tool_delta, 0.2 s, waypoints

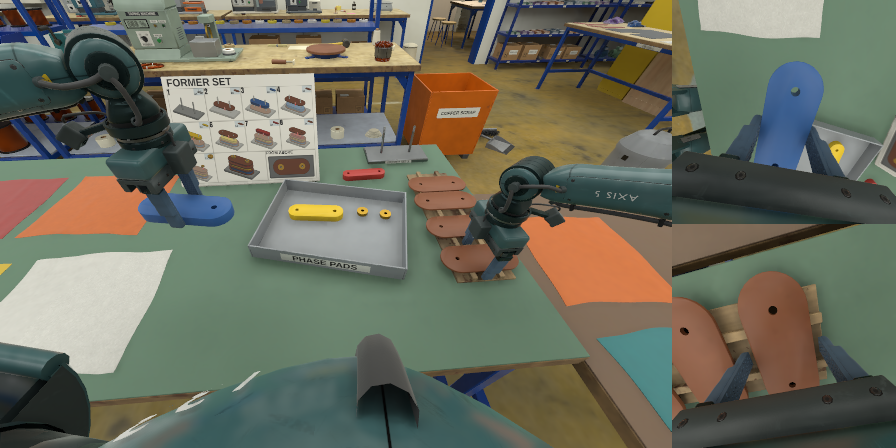R 316 453 350, 1 100 0, 8 0 -100, 86. L -251 282 322, 0 100 1, 10 -1 100, 55. Base. Head 8 45. Camera 1316, 0 71 71, 100 0 0

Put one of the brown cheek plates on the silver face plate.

R501501500500500500460 L500500499500500500490 B500500500
